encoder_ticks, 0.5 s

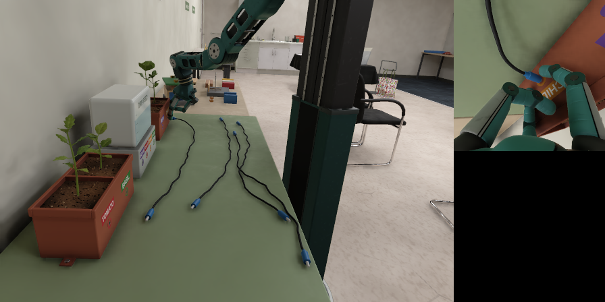R joints 65 37 47 -15 -93 -52, 307 -458 46, 37 -12 -92, 90 -19 39, 42, tips 0 30 107, 23 13 154, -28 16 154. Torso joints 812. Base. Camera 568 896 434, -33 -87 -37, -94 34 5
2789,2471,2584,1880,984,1462,42,0,30,107,23,13,154,-28,16,154,812,0,0,2048

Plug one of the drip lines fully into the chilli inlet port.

2819,2388,2712,1923,983,1474,39,0,30,106,23,13,153,-22,13,151,812,0,0,2048
